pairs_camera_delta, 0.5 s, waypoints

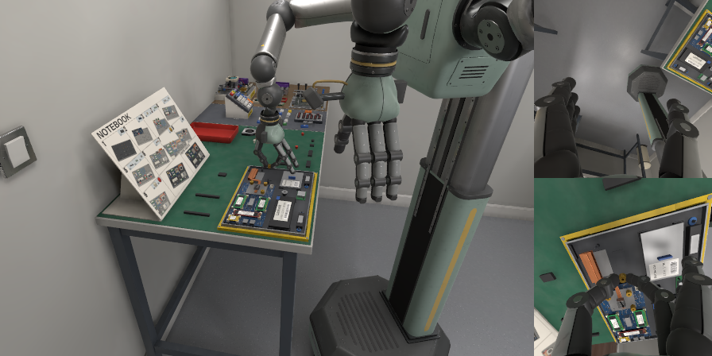R 9 -49 1131, 0 85 52, 93 18 -30, 7, tips 0 -14 145, 23 86 141, 0 11 147, -23 88 141. L 142 -20 535, 0 86 52, -17 -51 84, 126, tips 0 76 145, 23 -74 147, 0 -74 147, -23 -74 147. Base. Camera 620, 0 -85 -52

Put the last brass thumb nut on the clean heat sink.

R: position x=-59 y=+49 z=-72 rotation rx=+0.0 ry=-8.2 rz=-4.5 grip=-7 thumb thumb_x=+0 thumb_y=+6 thumb_z=-2 index index_x=+0 index_y=+0 index_z=+0 middle middle_x=+0 middle_y=-8 middle_z=-3 ring ring_x=+0 ring_y=+0 ring_z=+0 | L: position x=+0 y=+0 z=+0 | base forward=+0 left=+0 turn_left=+0.0
